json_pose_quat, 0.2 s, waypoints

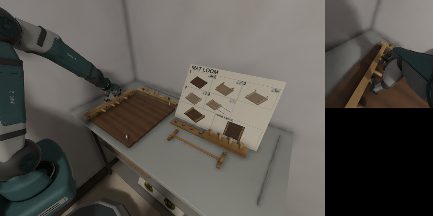R 496 301 73, -8 27 -96, 98 18 -3, 36, tips 14 12 113, 15 82 114, 6 43 74. Base. Camera 194 -486 526, 55 61 -57, 73 -69 -4
{"arm": {"position": [0.496, 0.301, 0.073], "rotation": [0.118, -0.635, -0.759, -0.078], "gripper": 0.036, "thumb": [0.014, 0.012, 0.113], "index": [0.015, 0.082, 0.114], "middle": [0.006, 0.043, 0.074]}, "base": [0.000, 0.000, 0.000]}

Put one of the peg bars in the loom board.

{"arm": {"position": [0.495, 0.285, 0.065], "rotation": [0.107, -0.634, -0.761, -0.087], "gripper": 0.037, "thumb": [0.015, 0.011, 0.113], "index": [0.015, 0.083, 0.114], "middle": [0.006, 0.043, 0.075]}}
